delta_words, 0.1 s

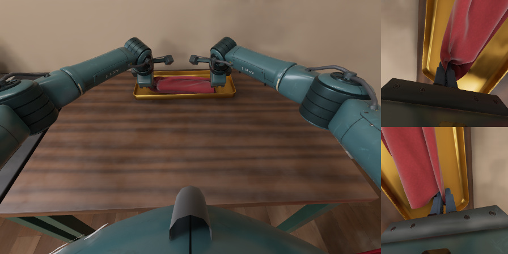R 92 413 618, -2 83 56, -3 -56 83, 7. L -157 413 614, -4 83 55, 3 55 -83, 3. Base. Head 0 48. Camera 436, 0 74 67, 100 0 0

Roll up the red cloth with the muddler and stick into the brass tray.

R down 1 tipaway 0 close 1 L right 0 close 3 B500500500
